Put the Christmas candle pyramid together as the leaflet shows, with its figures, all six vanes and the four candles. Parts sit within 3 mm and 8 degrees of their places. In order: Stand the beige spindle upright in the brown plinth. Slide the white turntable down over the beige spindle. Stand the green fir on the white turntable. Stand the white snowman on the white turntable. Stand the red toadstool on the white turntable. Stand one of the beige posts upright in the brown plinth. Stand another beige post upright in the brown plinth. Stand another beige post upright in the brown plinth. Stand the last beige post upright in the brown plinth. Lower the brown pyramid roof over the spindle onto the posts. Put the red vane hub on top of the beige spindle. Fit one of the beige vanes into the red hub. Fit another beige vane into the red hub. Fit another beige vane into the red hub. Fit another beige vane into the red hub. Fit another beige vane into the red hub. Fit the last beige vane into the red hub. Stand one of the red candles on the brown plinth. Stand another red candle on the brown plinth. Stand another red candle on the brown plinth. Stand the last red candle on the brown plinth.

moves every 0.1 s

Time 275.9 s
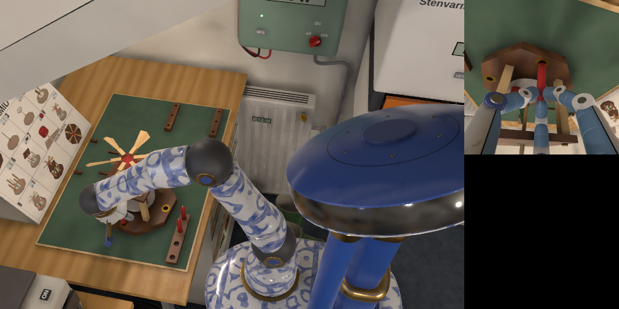C550 R420787436498589545411478539008t500487646i509505646m489506646e489688403

hold
hold
Ri497498498m505496497
hold
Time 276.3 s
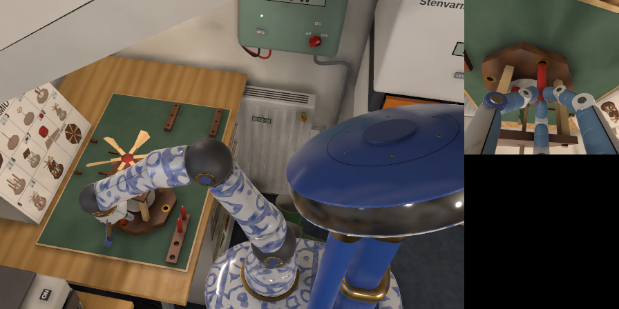C550 R420788437498589545411478539008t500487646i509505646m489506646e489688403

hold
hold
R500501500
R500502499
R500504499
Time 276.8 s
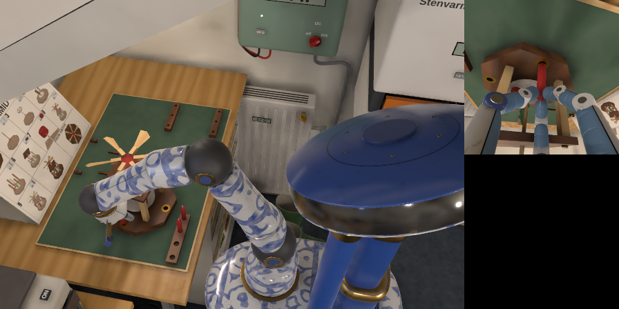C550 R420788437498589545411478539008t500487646i510505646m489506646e489688403

R500504500
hold
R500501500
hold
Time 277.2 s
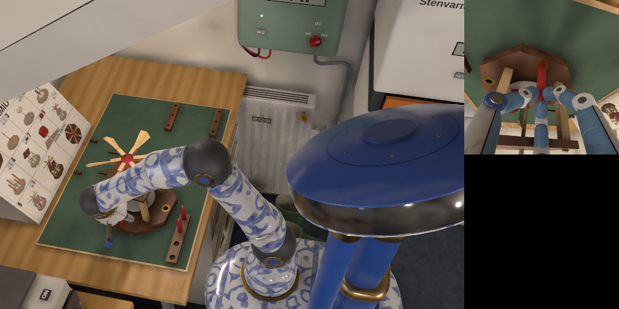C550 R420789436498589545411478539008t500487646i510505646m489506646e488688403

Rt500504498i497499499
hold
hold
R500502501499500499500
